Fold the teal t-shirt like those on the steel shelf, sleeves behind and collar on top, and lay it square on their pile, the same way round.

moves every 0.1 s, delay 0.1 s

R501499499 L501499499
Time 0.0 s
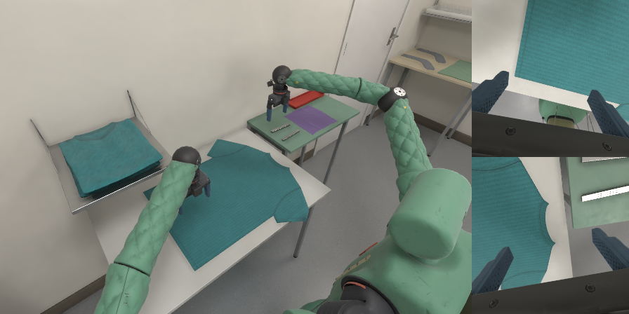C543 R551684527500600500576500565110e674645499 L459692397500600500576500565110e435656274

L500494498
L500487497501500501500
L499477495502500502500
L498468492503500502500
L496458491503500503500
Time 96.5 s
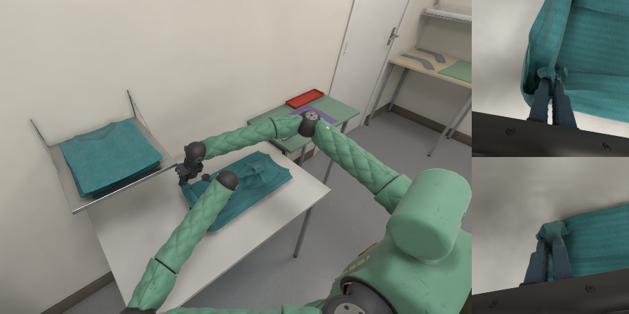C543 R437724454463592511578524558008e580661478 L469725413463592511578524558007e431697299

hold
hold
L502498500
hold
hold
hold
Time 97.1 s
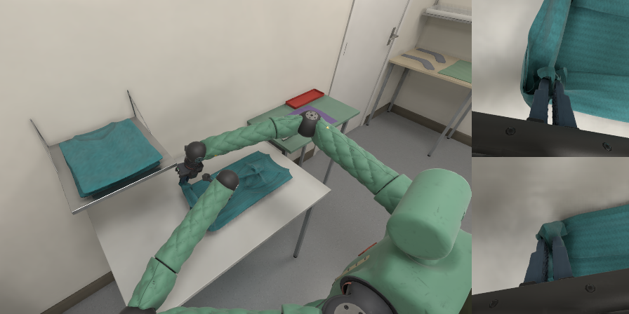C543 R437724454463592511578524558008e580661478 L469725413463592511578524558007e431698299

hold
R506491503499500501500 L506492504499500502500e500489510
R512484507498500503500 L512485508498500503500e499474517
R518476513498500504500 L518477512497500503500e500463525
R522473515498500503500 L521473515497500503500e502458528
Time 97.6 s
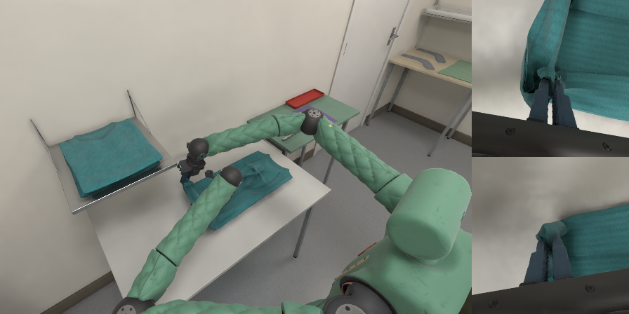C543 R440720456461592510577527557008e584660481 L472721416461592509577527558007e431692303

R524468517497499503500 L523469517498501503500e506447530
R525467518497500503500 L525469518498500503500e509438530
R526470519498500503500 L526469518498500503500e513439530
R525468518498500503500 L526469518498500503500e516444530
R526470519497500502500 L525471517498500502500e520446529
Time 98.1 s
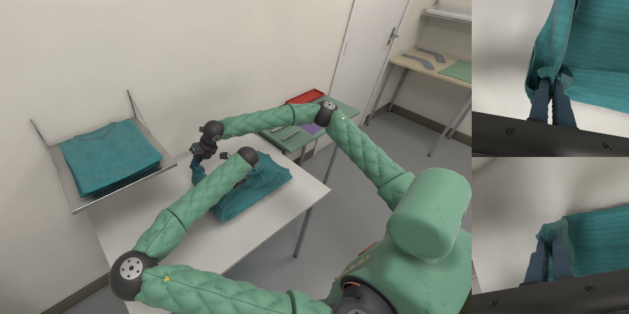C543 R453705465456589506575533557008e600655489 L484706425456589506576534556007e435661318

R526469519497500503500 L525470519498500502500e524444529
R527470519498500503500 L526470519497500503500e526450531
R527471519498500503500 L527471519497500503500e527455530
R526476519497500503500 L525477518498500503500e527461528
R526483519497500503500 L525483518498500503500e525472530
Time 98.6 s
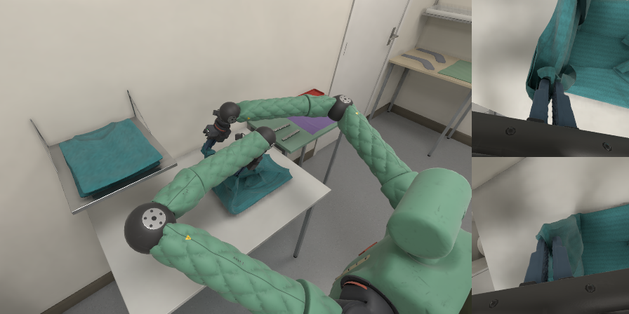C543 R467690475451587502573540555008e616652495 L498691435451587502574540555007e448632332

R525495518498500503500 L525495518498500503500e526476531
R525503519498500503500 L525504518498500503500e526480533
R524509518498500502500 L523508517498500503500e521492534
R524512517498500502500 L523512516498501502500e516503535
R519514513498500502500 L518513512499501502500
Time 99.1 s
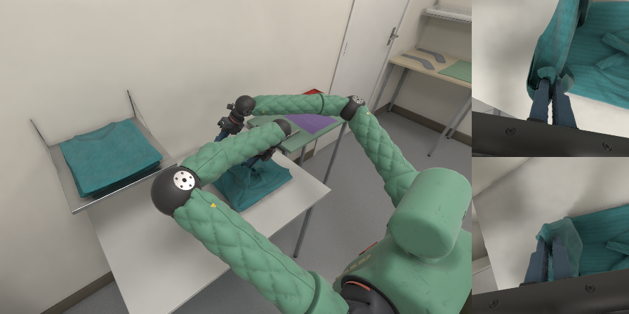C543 R480690486447585499571546553008e633656500 L511692444446584498571546553007e463618347

R514511509498500502500 L513510509499500502500
R506505503 L507505503
hold
hold
hold
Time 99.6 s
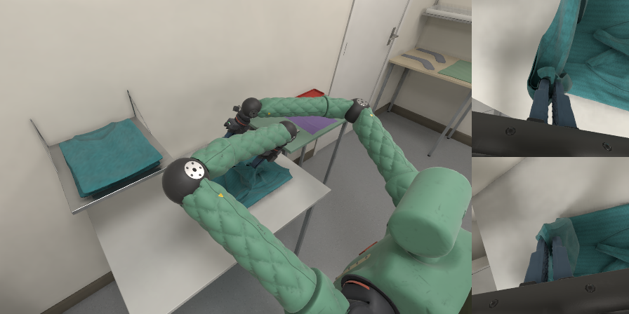C543 R485694489445583497570549552008e640661502 L515696448445583497570549552007e467619356

hold
hold
R500499498 L499499499
R499499497 L498499498
hold
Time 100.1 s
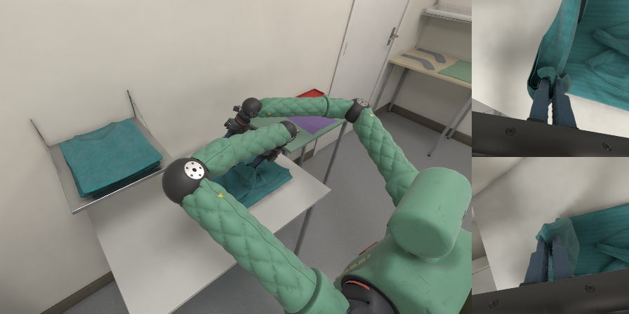C543 R485694489445583497570549552008e641661502 L515696448445583497570549552007e467619356

hold
R500498499500500501500
hold
hold
hold
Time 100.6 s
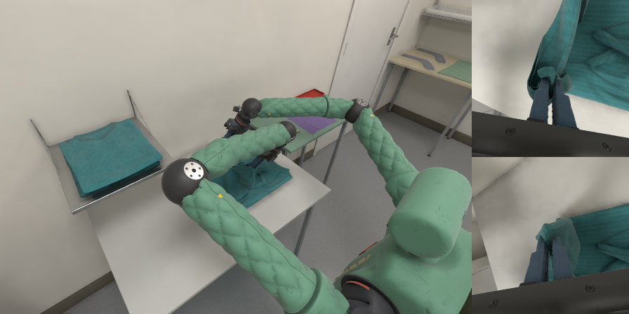C543 R485695489444583497570549552008e641661502 L515696448445583497570549552007e467619355

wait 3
R508498504 L508497504499500501500
R517497511499500501500 L517496511499500502500
R525496518499500502500 L525496517499500503500e525494529
R529496522499500503500 L528496521e537482530
R529496521499500503500 L529495520499500502500e536485529
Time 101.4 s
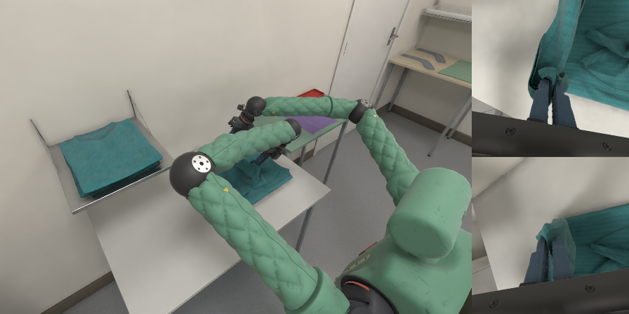C543 R491694494443582496569550552008e648663503 L521696452443582496569551551007e473617362

R527498519499500502500 L526497518499500502500e528498530
R522503516498500501500 L522503516499500502500e521507529
R519509514498500501500 L519509514499500502500e519511529
R519516514499500502500 L519516513499500502500e518514529
R519520513499500502500 L518520513499500502500e518516529
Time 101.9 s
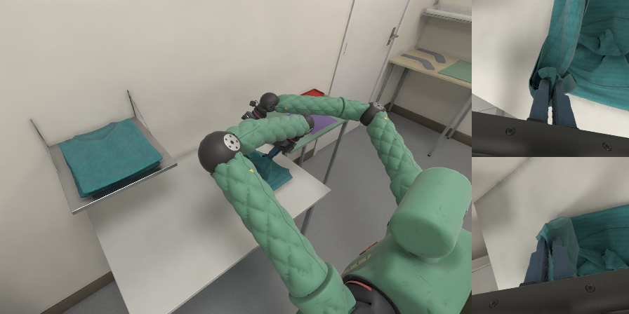C543 R505696504440580494567555550008e663668505 L535697462440579494567555550007e489612375

R518523511499500502500 L518522512499500502500e517518529
R517524511499500502500 L516524510499500502500e516520528
R515524510498500502500 L514524509499500501500e516520526
R515524510 L514523510499500501500
R514523510499500501500 L514523510499500502500
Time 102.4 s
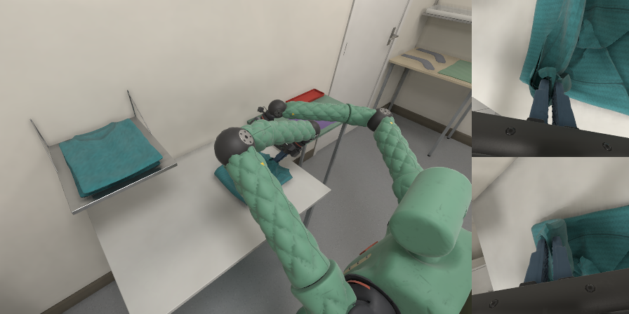C543 R514709511437577492565558549008e674676504 L544710469437577492565558549007e498619388

R514524509499500502500e513515499 L514524509499500502500
R512523508499500502500 L513522508499500502500
R512522508499500502500 L512521507499501502500
R510520506 L510520506499501501500
R509519505499500501500 L508519505499500501500
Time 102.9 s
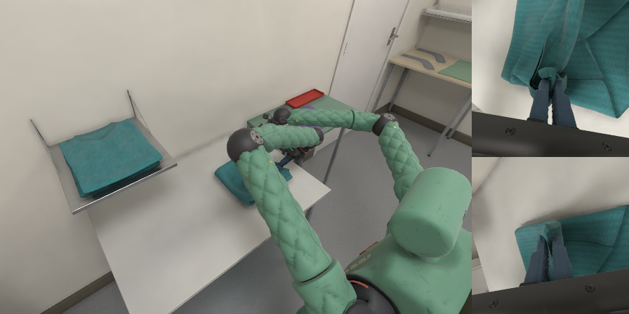C543 R521722516434575490563561548008e682683504 L551722474434575490563562547007e506628398

R508519505499500501500 L508520505e514518517
R508519505499500501500 L508518505500500501500
R508517504 L508516504500500501500
R507515504499500501500 L507515503499500501500
R505511502 L504510502
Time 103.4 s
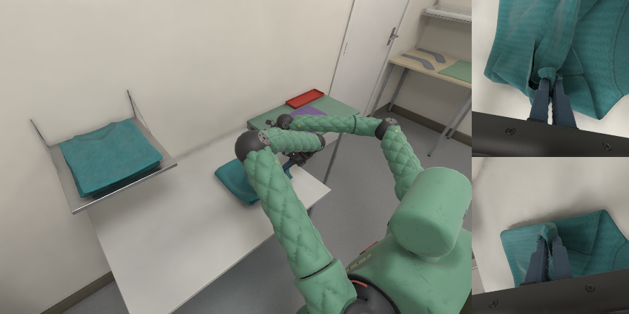C543 R526733520433573489562563547008e687689503 L556733478433573489562564546007e512634405

R503507501500500501500 L503507501
R501503500 L501503500
R500500499
hold
hold
L500498498500500501500
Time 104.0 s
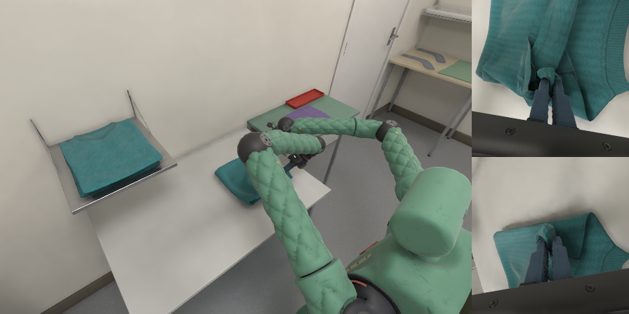C543 R528737521432572489561564546008e689691502 L557737479433573488561564546007e514637407

hold
hold
R500497498 L500499499
hold
hold
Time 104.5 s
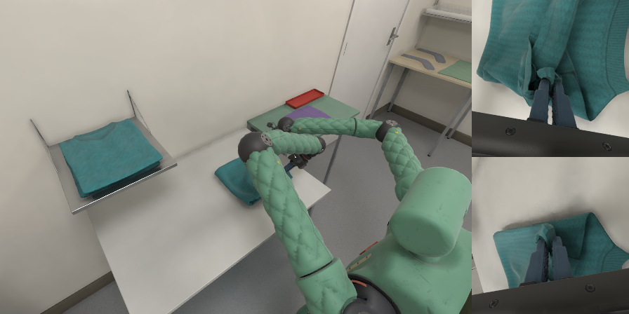C543 R528737521432572489561564546008e689691502 L557737479432572488561565546007e514637407

hold
R500498499500500500505 L500498499500500500503
R500498499500500500512 L501497499500500499513
R501497499 L501497500
R501497500500500500510 L501497500500500500510
R501496500 L501496499
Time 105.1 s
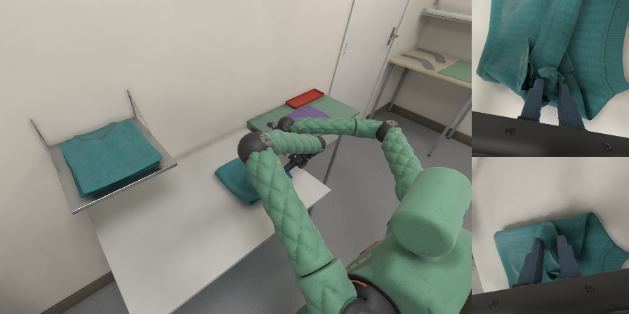C543 R528737521432572488561565546020e689691502 L557737479433573488561564546020e514637407

R501496500500500499510 L501495499500500500510
R501495499 L501495500
R501494499500500499503 L501494500500501499503
R502489500503500496500 L502489500503501496500
R503481501506500493504e489484503 L502482500506500492504
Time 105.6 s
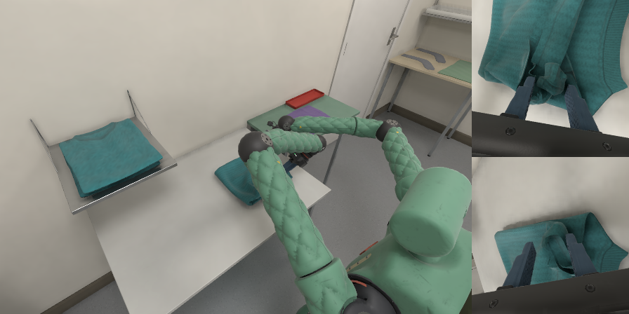C543 R528735521433573488562564546043e689690502 L558735480433573488562564545043e514637407

R502472500507500491500 L502473501507500490500e484491488
R502467500507500490503 L502468501507500491503e484490487
R503471500507500491500 L503471501507500491500e484495489
R502479501507500491500 L502480500507499491500
R498487498506500492500 L499487498506499492500
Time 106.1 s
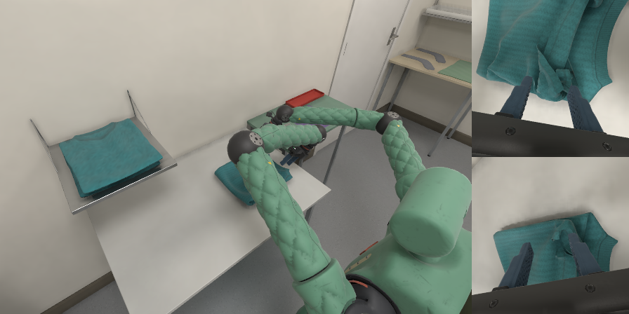C543 R530723522445583497570548552050e685679503 L559722480445584498571548552050e505630399

R493493494506500493500 L494493495506500493500
R487495488505500493500 L487497489505500494500
R480496483505500493503 L481497483505500494503
R474496478505500494500 L475496478505500493500e465505475
R470496474505500494500 L470496475505500493500e462504469
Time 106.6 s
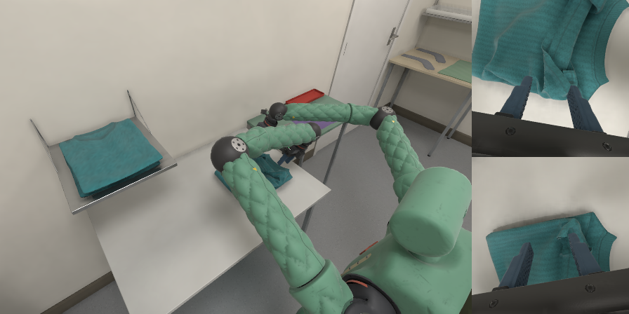C543 R525719519457590506576533557050e674672504 L555719477457590506576533556050e491630390

R466496471505500494500 L466497472505500494500e459507465
R462496469505500494500 L463497469504500494500e457509460
R460497467505500494500 L461497467504500494500e457510456
R459498465505500494500 L459497466505500494500e457511451
R459497465505500494500 L459498466505500494500e459514449
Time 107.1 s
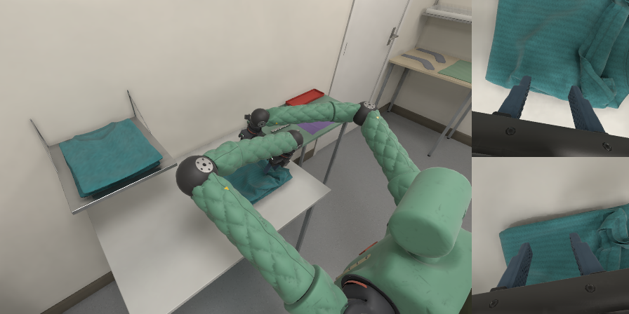C543 R506718504467593514579519559053e650665504 L536718463468594514579518558053e469630368

R460496467505500494500 L461498467504500494500e463516449
R461497468505500494500 L462498468504500494500e465517447
R463498470505500494503 L464497471505500493503e469518447
R467498472505500494500 L468498473505500493500
R470498475505500494500 L471498475504500494500
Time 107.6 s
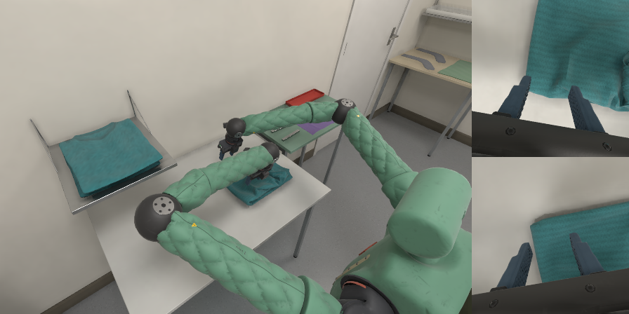C543 R484718488478595522580504560053e621658497 L515717446479595523581504559053e449636339

R477497481505500494500 L478498481504500494500
R484498486505500494500 L484498487504500495500
R492498492 L492499493503499497500
hold
L502499501500500500500
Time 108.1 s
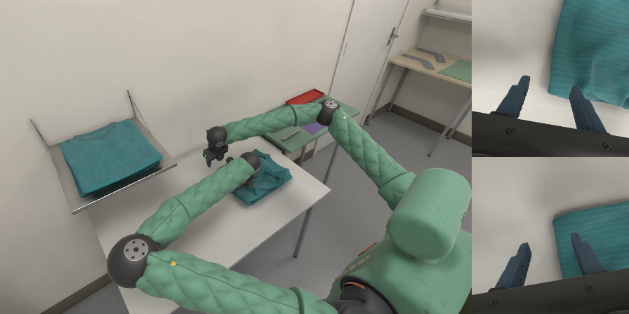C543 R472717478489595530580491559056e602654490 L503717437489595530580491559056e440644319

L502498500
hold
hold
hold
R502499501
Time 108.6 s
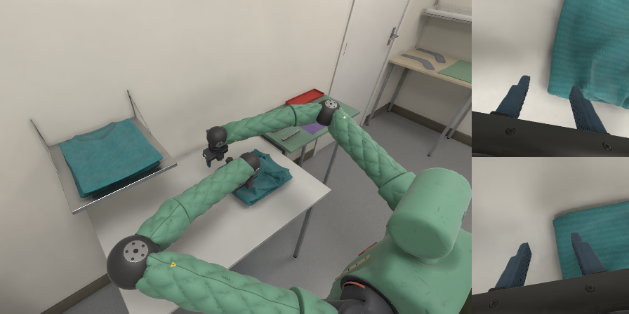C543 R472717478488595530580491560056e602654490 L503717437489595530580491559056e440644318

hold
hold
hold
hold
R504507501496501496500 L504508502498500499500e500505509
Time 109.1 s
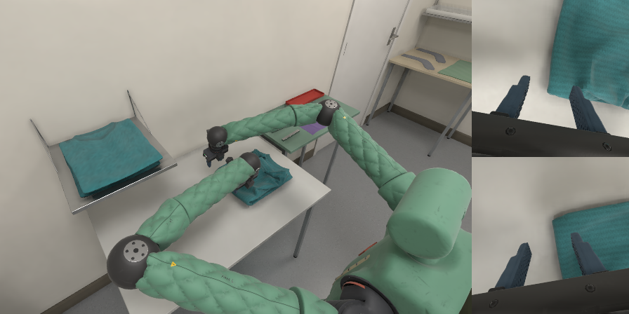C543 R472718479488595530580491560056e602655490 L503717437489595530580491559056e440644318

R506517503491501493500 L506518504497500498500e500510515
R506526506489501492500 L508527506496500498500e500515521
R506529507489501492497 L509530506496501497497e499518520
R507529504489501491497 L509529505496501497500e500518520
R507525502490501492500 L507525504497500498500
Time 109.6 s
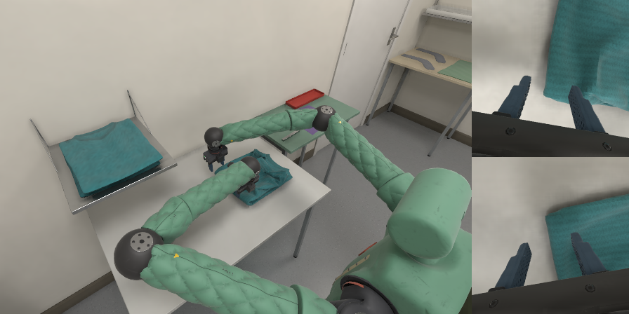C543 R475730481501599513580491560056e600662490 L506730440493597524580491559053e440648325

R506520501493501495500 L506521502498500499500
R505517502 L505517502
R503515502 L504514502
R503514501 L504513501
R503513501 L503512501
